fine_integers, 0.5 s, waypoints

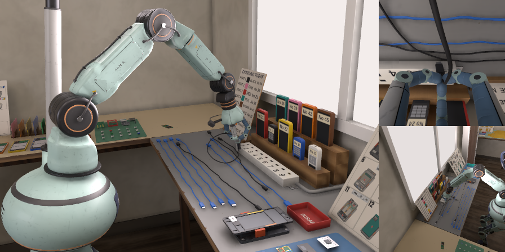R 590 99 53, 26 -3 -96, 56 82 13, 2, tips 0 -9 133, 6 6 134, -8 4 131. Base. Camera -63 -1049 515, 34 89 -29, 93 -37 -4
58977,9941,5281,8732,27395,706,172,0,-913,13280,602,590,13397,-792,432,13065,0,0,0

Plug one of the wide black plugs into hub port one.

58829,9904,6721,9036,28530,415,0,0,-596,13071,48,34,12926,-671,399,13013,-7,-10,0
